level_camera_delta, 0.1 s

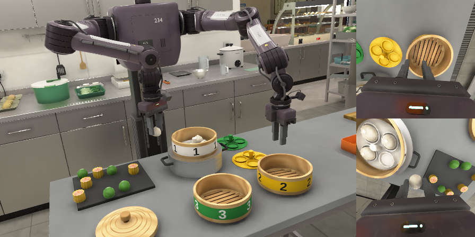R -121 405 1052, 0 100 0, -65 0 -76, 36. L 323 441 956, 0 100 0, 30 0 -96, 33. Base. Camera 584, -3 33 94, 100 8 0

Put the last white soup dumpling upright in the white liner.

R545490517500489500499 L501500500 B500500500
